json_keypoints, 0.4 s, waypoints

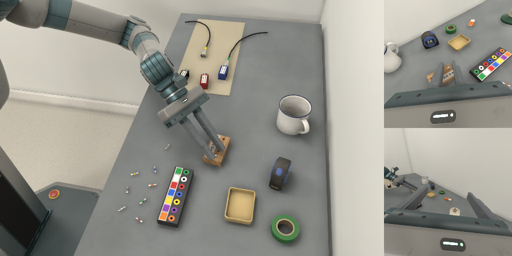R 582 -359 249, 72 67 -17, 67 -74 -9, 128. L 649 114 48, 66 -42 -62, -54 -84 0, 27. Camera 741 -435 774, -17 64 -75, 98 22 -4
{"right": {"points": [495.8, -439.1, 269.8, 533.1, -303.9, 255.3, 631.7, -413.5, 242.4]}, "left": {"points": [570.7, 164.3, 122.6, 636.9, 93.8, 47.7, 662.1, 133.3, 47.6]}}

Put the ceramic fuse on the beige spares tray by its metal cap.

{"right": {"points": [495.6, -438.9, 269.9, 533.0, -303.7, 255.3, 631.6, -413.4, 242.6]}, "left": {"points": [572.2, 163.6, 119.1, 641.7, 97.7, 44.5, 660.9, 127.8, 44.4]}}
